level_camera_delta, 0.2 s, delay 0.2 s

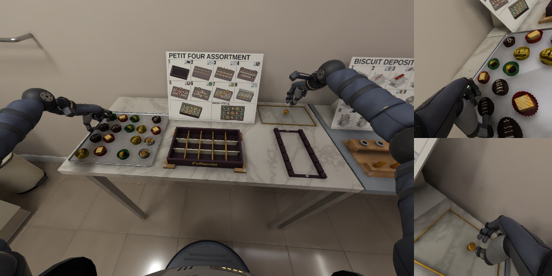R 404 408 596, 0 100 1, 7 -1 100, 14, tips 15 32 124, 24 62 125, 7 61 125, -10 40 66, -21 39 59. L -478 462 493, 0 100 0, -47 0 -88, 29, tips 16 -16 107, 16 -77 108, 6 -44 74, -10 -40 66, -21 -39 60. Base. Head 2 48. Camera 485, 0 74 67, 100 0 0

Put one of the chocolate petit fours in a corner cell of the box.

R500500500500500500499t500500500i501500500m500500500r500500500l500500500 L500514500500500500499t500500500i500500500m500500499r500500500l500500500
